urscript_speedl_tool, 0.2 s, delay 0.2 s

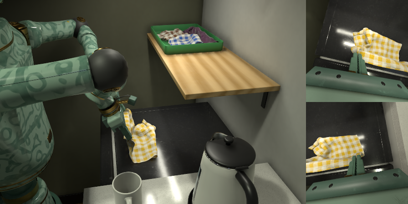R -98 561 762, 39 92 8, 20 0 -98, 2. L -141 564 963, 40 91 9, 21 0 -98, 2. Base. Camera 679, -1 48 87, 100 1 0

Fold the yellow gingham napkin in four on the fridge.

speedl(in_tool([-0.082, 0.002, 0.124, 0.00, 0.14, 0.00]), a=5) # right
rq_move(255) # right
speedl(in_tool([-0.080, 0.001, 0.125, -0.02, 0.14, -0.01]), a=5) # left
rq_move(253) # left
set_base([0.000, 0.000, 0.00])
